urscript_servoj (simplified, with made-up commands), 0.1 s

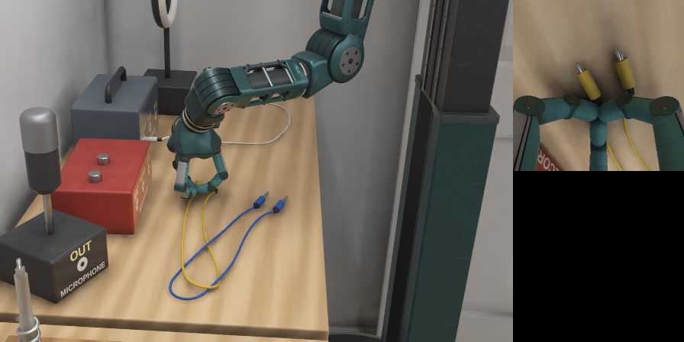R joints -35 4 88 -40 -90 -94, 388 131 3, 0 0 -100, -61 79 0, 4, tips 0 -10 135, 7 4 135, -11 6 134. Torso joints 841. Base. Camera 296 1337 649, -2 -90 -44, -100 1 3
servoj([-0.6155, 0.0763, 1.5391, -0.6975, -1.5763, -1.6332])
rq_move(248)
set_thumb([0.000, -0.010, 0.135])
set_index([0.007, 0.004, 0.135])
set_middle([-0.011, 0.006, 0.134])
set_torso([0.841])
set_base([0.000, 0.000, 0.0000])

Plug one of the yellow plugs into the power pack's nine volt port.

servoj([-0.6417, 0.0409, 1.5848, -0.6832, -1.4790, -1.7676])
rq_move(255)
set_thumb([0.000, -0.007, 0.134])
set_index([0.004, 0.002, 0.133])
set_middle([-0.010, 0.006, 0.133])
set_base([0.000, 0.000, 0.0001])
